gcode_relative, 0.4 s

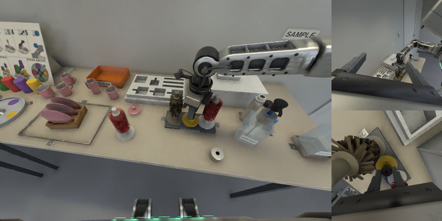R 413 -111 69, 1 0 -100, 85 -52 0, 30. L 299 281 497, 52 -85 -7, -81 -46 -37, 110. Base. Head -1 50. Camera 117 -2 434, 64 -1 -76, -2 -100 0

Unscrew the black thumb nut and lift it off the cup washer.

T1 G91 G1 X0.4 Y0.8 Z0.2 A0.0 B0.0 C48.0 S20.4
